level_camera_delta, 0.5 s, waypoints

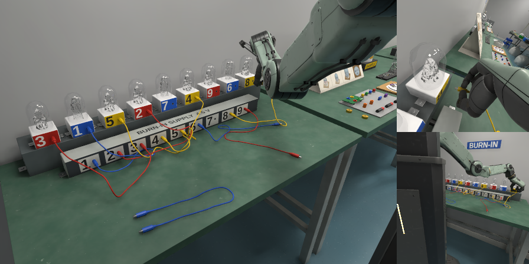R 279 452 1169, -17 96 24, 83 0 56, 0, tips 22 42 129, 25 65 131, 8 55 75, -14 52 67. Base. Camera 554, 0 51 86, 100 0 0

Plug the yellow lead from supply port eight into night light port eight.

R494502505500500500500t502511495i501490494m500500499r500501499 B500500500
